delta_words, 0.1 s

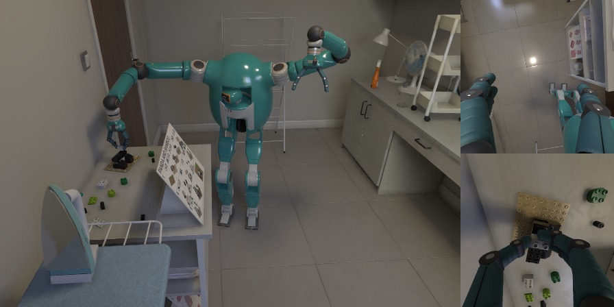R -577 769 1445, 0 100 0, 100 0 4, 16, tips 0 -17 144, 12 8 143, -12 24 147. L 366 466 1431, -4 97 -22, -99 0 17, 126, tips 0 75 145, 12 -74 147, -12 -74 147. Base. Camera 1618, 0 49 87, 100 1 0

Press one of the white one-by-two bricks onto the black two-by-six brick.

R left 1 down 5 near 1 tipnear 1 ccw 1 tipright 3 close 15t500513495i500500499m500479493
